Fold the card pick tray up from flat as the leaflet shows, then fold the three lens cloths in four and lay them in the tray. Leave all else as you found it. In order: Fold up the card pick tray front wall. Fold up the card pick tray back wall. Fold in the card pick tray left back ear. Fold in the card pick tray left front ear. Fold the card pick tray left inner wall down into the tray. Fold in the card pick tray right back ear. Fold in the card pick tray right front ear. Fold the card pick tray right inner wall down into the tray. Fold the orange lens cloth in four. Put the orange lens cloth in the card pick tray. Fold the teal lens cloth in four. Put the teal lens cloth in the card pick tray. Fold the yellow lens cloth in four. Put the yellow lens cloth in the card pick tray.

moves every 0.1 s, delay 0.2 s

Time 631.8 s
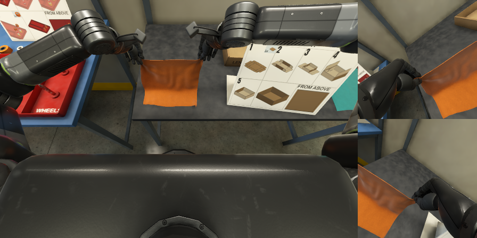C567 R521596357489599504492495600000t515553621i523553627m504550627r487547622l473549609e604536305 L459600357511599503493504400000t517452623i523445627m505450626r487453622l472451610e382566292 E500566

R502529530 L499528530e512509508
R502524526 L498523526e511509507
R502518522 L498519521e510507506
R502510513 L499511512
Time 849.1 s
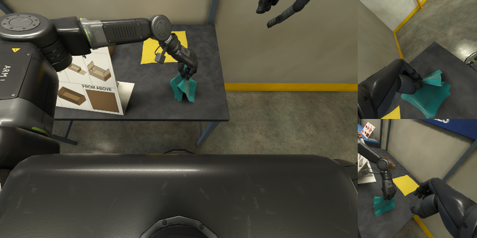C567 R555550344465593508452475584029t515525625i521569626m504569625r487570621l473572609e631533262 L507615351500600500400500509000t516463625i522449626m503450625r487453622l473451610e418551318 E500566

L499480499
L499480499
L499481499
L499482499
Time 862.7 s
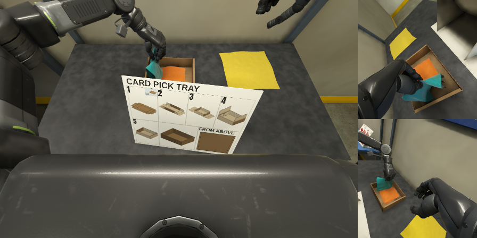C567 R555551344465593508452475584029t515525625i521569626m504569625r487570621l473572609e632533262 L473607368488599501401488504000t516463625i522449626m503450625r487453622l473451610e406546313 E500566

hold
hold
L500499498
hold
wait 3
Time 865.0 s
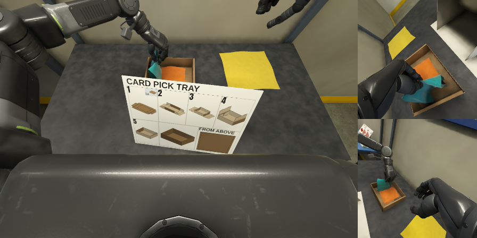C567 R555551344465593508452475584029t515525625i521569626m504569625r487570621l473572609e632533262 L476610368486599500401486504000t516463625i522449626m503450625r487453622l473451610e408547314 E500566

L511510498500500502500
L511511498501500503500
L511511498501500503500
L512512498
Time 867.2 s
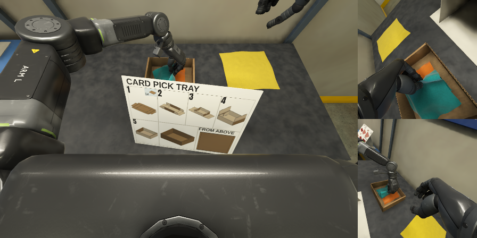C567 R555551344465593508452475584029t515525625i521569626m504569625r487570621l473572609e631533262 L492626367477597501403476504000t516463625i522449626m503450625r487453622l473451610e425554320 E500566

L505501498
L505502498500499500500
L505502498
L505502499
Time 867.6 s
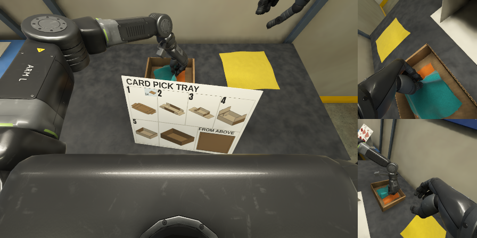C567 R555551344465593508452475584029t515525625i521569626m504569625r487570621l473572609e631533262 L494627367476597501403476504000t516463625i522449626m503450625r487453622l473451610e428553320 E500566

L505501499
L505502499
L505502498
L505502499
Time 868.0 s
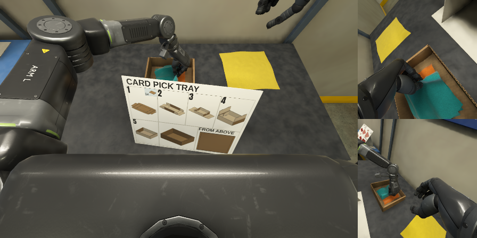C567 R555551344465593508452475584029t515525625i521569626m504569625r487570621l473572609e631533262 L497628367475597500403475503000t516463625i522449626m503450625r487453622l473451610e430554321 E500566

L505502499
L505502499
L504502499
L504502499
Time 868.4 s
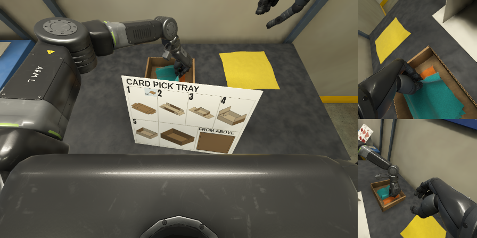C567 R555551344465593508452475584029t515525625i521569626m504569625r487570621l473572609e631533262 L499629367475597500403475504000t516463625i522449626m503450625r487453622l473451610e432555321 E500566

L504502499
L504503499
L504503499
L504504499
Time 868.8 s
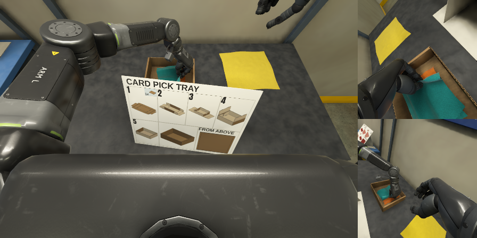C567 R555551344465593508452475584029t515525625i521569626m504569625r487570621l473572609e631533262 L501631367475597500403475503000t516463625i522449626m503450625r487453622l473451610e434556321 E500566

L503504499
L503504498
L503504499
L502502499
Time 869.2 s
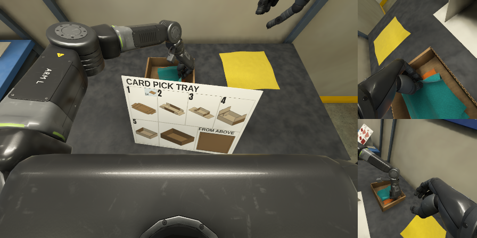C567 R555551344465593508452475584029t515525625i521569626m504569625r487570621l473572609e631533262 L502633367475597500403475503000t516463625i522449626m503450625r487453622l473451610e436558321 E500566

hold
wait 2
Lt501481493i498511495m501504497r500499500l499499500
L499498499501501500500t500487496i499506498m501501499r500497500l499497500
Lt500499499i500495500m501492500r500493499l499490500
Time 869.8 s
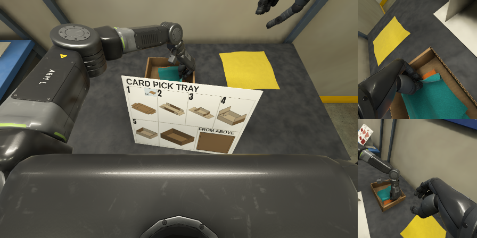C567 R555551344465593508452475584029t515525625i521569626m504569625r487570621l473572609e631533262 L503634367475597500403475503000t516463625i522449626m503450625r487453622l473451610e437559321 E500566

L498498499t500499500i500497500m500496500r500493500l500495500
L497498499t500506500i500490500m500490500r500489500l500491500
L497498499t500512499i500485498m500488499r500488500l500490500
Lt500512499i500485497m500489500
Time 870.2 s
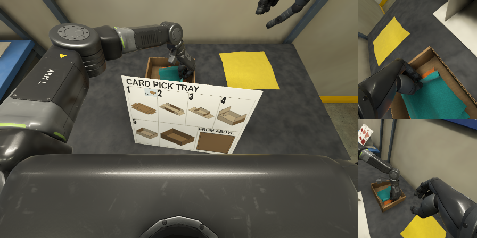C567 R555551344465593508452475584029t515525625i521569626m504569625r487570621l473572609e631533262 L503633367475597501403475504001t515462625i521447626m504445625r487447621l472444609e437558321 E500566

L499498499t500507500i500492499m500492500r500493500l500492500
L500493499t500501501i500499501l501495500
L500488499
L501482499t500499500e499487501
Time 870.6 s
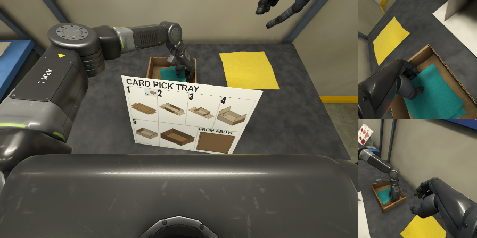C567 R555551344465593508452475584029t515525625i521569626m504569625r487570621l473572609e631533262 L503633367475597501403475504026t515474624i521432624m504433625r487435621l472434610e436558321 E500566

L502479499m500501500
L502475499m500502500
L502472498
L500468498
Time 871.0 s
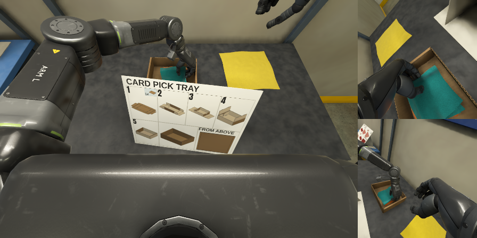C567 R555551344465593508452475584029t515525625i521569626m504569625r487570621l473572609e631533262 L503628367475597502403475504025t515473625i521434626m504432625r487433621l473431610e436554321 E500566

L498468499
L497477500
hold
hold
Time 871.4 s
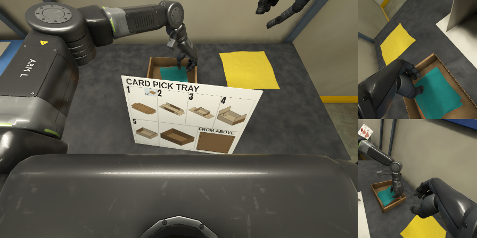C567 R555551344465593508452475584029t515525625i521569626m504569625r487570621l473572609e631533262 L504616367475597502403475504024t515473624i521434626m504433625r487433621l473431610e434548322 E500566

L500499499
hold
L497490497500498498500t500505500i500495500m500495500r500495500l500495500e495492500
L492474494499496496500e484483498
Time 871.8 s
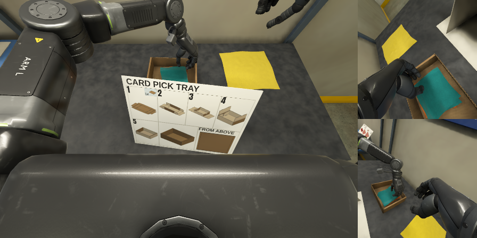C567 R555551344465593508452475584029t515525625i521569626m504569625r487570621l473572609e631533262 L504614367475597501403475504024t515473624i521434626m504433625r487433621l473431610e434547322 E500566

L488459492499494493500
L487454491498493492500
L487454491498493492500
L488455491498493493500
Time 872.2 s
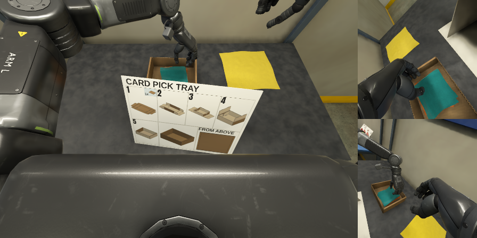C567 R554551344465593508452475584029t515525625i521569626m504569625r487570621l473572609e631533262 L502606365480598500402480500033t515477624i521429626m504429625r487428621l473426610e428542320 E500566

L487457489498492493500t500505500i500495500m500495500r500495500l500495500e473480489
L483460486499490492500
L480462483499488491500
L479463481500487490500
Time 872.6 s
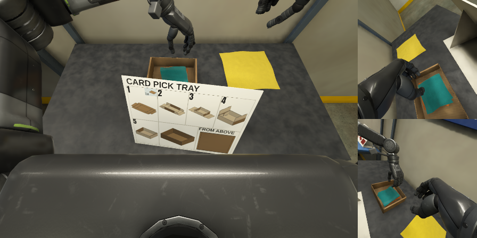C567 R555551344465593508452475584029t515525625i521569626m504569625r487570621l473572609e631533262 L498589362490599496401490491036t515478624i521428626m504427625r487427621l473425610e417535317 E500566

L479463481499487490500
L479464481499487490500e465487476
L480464481499487490500e466488474
L480464481500487491500e468487472
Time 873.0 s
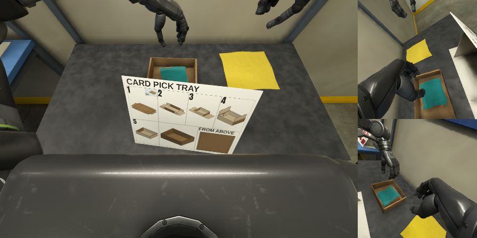C567 R555551344465593508452475584029t515525625i521569626m504569625r487570621l473572609e631533262 L491575355503600495403502474044t515482624i521424626m504424625r487423621l473421610e402530310 E500566

L480467480500487491500
L481477480500487492500
L482484479500486492500
L483487479500486493500
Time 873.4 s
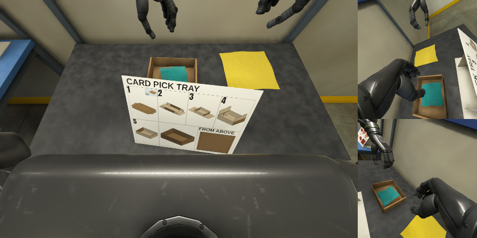C567 R555551345465593508452475584029t515525625i521569626m504569625r487570621l473572609e631533263 L484562349516599497410514458044t515482624i521424626m504424625r487423621l473421610e389525299 E500566

L483487479500486493500
L484487479500487493500
L487489483500489494500
L493494490
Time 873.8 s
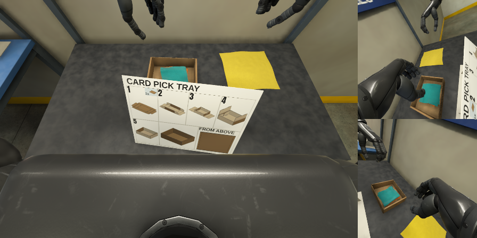C567 R555551345465593508452475584029t515525625i521569626m504569625r487570621l473572609e632533263 L478556341526596501422522442044t515482624i521424626m504424625r487423621l473421610e379525288 E500566

hold
hold
L500499501
hold
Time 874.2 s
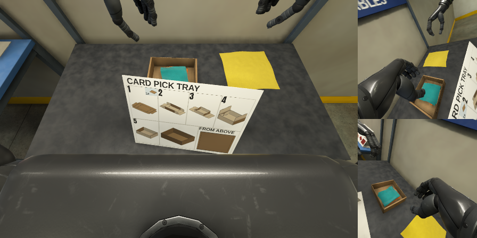C567 R555550345465593509452475584029t515525625i521569626m504569625r487570621l473572609e632533263 L475553337531595504429527435044t515482624i521424626m504424625r487423621l473421610e375525282 E500566

B499495500
B498487500
B497478500
R505500499 B496469500
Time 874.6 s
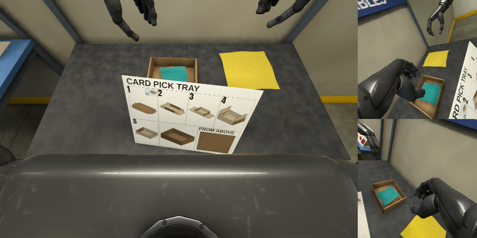C567 R555550345466594508452475584029t515525625i521569626m504569625r487570621l473572609e632533263 L475553337531595504429526435044t515482624i521424626m504424625r487423621l473421610e376525281 E500566

B494460501
B493453501
B492448500
B492443500
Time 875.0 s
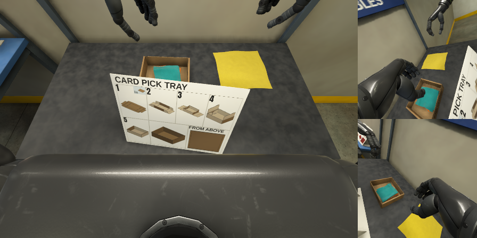C567 R555550345466594508452475584029t515525625i521569626m504569625r487570621l473572609e633533262 L476553337531595504429526435044t515482624i521424626m504424625r487423621l473421610e377525282 E500566

B491440501
B491438501
B491436500
B491436500
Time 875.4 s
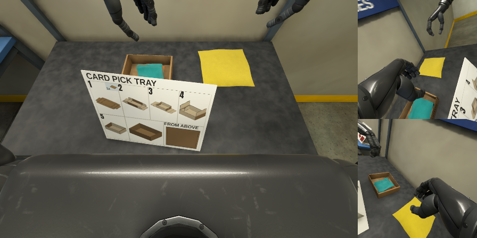C567 R555550345466593508452475584029t515525625i521569626m504569625r487570621l473572609e632533263 L475553337531595504429526435044t515482624i521424626m504424625r487423621l473421610e375525282 E500566

B491438501
B492441501
B492447501
B493452500
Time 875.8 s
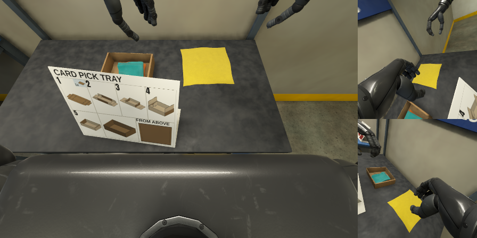C567 R555551345465593508452475584029t515525625i521569626m504569625r487570621l473572609e631533263 L475553337531595504429526435044t515482624i521424626m504424625r487423621l473421610e375525281 E500566

B494459500
B495467500
B496475501
B498484500
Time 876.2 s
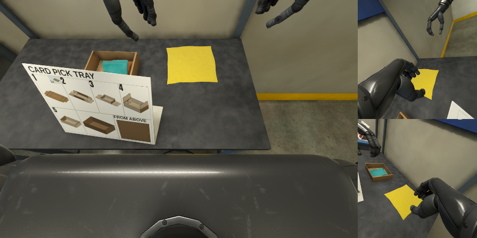C567 R554551345465593509452475584029t515525625i521569626m504569625r487570621l473572609e630533263 L475553337531595504429526435044t515482624i521424626m504424625r487423621l473421610e374525281 E500566

hold
hold
hold
hold
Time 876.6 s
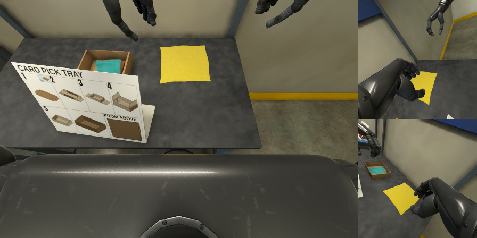C567 R554551345465593509452475584029t515525625i521569626m504569625r487570621l473572609e630533263 L475553337531595504429526435044t515482624i521424626m504424625r487423621l473421610e373525281 E500566

hold
hold
hold
hold
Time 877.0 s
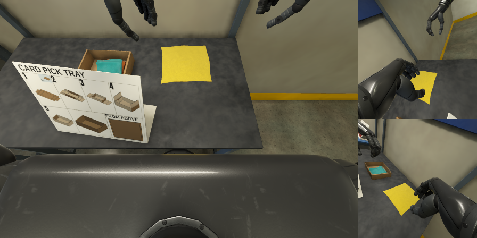C567 R555550345466593508452475584029t515525625i521569626m504569625r487570621l473572609e632533263 L475553337531595504429526435044t515482624i521424626m504424625r487423621l473421610e376525282 E500566

hold
R492513508500503498500t500498500i500502500m500502500r500502500l500502500
R486528516499506497500t500492500i500507500m500508500r500507500l500507500
R482539521498508496500t500491500i500509500m500509500r500509500l500509500
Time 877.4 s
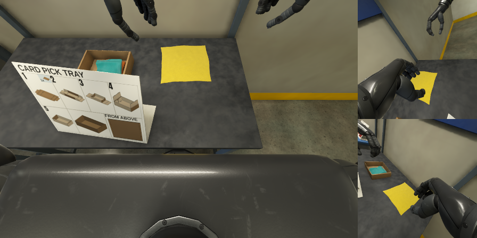C567 R555551345465593508452475584029t515525625i521569626m504569625r487570621l473572609e632533263 L475553337531595504429526435044t515482624i521424626m504424625r487423621l473421610e375525282 E500566

R482539521499508495500
R482538521499509495500
R482538521499509495500e485492529
R482538521499509496500
